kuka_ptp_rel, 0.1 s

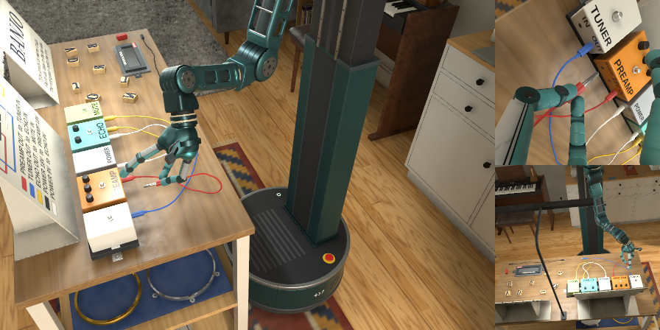R joints -19 14 95 28 -89 82, 508 173 935, 47 -6 -88, 33 -91 24, 60, tips 0 -9 149, 80 46 149, -11 6 151. Torso joints 786. Base. Camera 675 926 1668, -35 -65 -68, -89 46 1

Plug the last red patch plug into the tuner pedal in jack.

PTP_REL {A1 -1.68, A2 1.93, A3 -5.85, A4 -0.27, A5 4.25, A6 -0.34}
GRIP(72.7)
